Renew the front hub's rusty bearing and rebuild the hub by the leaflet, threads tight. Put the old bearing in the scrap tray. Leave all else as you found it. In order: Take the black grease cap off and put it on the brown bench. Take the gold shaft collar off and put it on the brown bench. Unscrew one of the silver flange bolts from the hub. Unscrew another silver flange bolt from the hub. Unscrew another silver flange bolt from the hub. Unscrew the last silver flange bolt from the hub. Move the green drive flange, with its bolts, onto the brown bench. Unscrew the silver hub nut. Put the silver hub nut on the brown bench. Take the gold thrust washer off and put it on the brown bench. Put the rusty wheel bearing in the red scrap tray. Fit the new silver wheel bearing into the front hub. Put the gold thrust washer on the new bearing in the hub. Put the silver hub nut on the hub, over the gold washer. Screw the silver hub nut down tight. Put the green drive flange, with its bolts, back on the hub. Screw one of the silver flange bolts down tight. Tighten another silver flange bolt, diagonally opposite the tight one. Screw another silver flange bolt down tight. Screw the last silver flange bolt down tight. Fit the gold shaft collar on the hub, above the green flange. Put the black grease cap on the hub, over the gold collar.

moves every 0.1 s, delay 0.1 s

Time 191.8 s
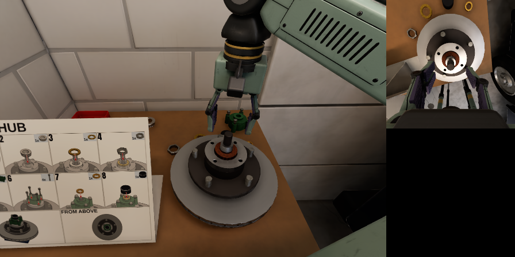C540 R521563329500600500596500471069e578537267

R500525501
R500534501
R500534500
R500529500e507512497
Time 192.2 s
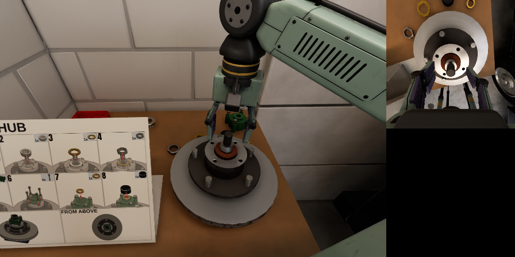C540 R521572330500600500596500471069e580541268

R500521500
R500510500
hold
R500500500
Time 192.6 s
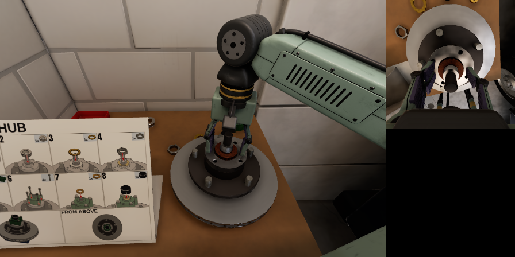C540 R521582330500600500596500471069e582545267

R500500500500500500473
hold
hold
hold
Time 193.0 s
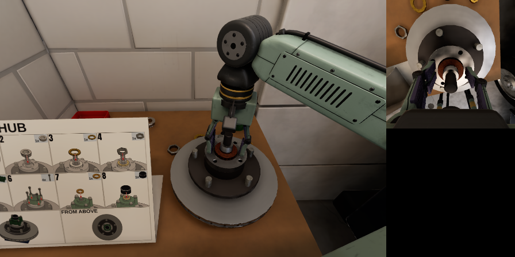C540 R521582330500600500596500471062e582545267

hold
hold
hold
hold
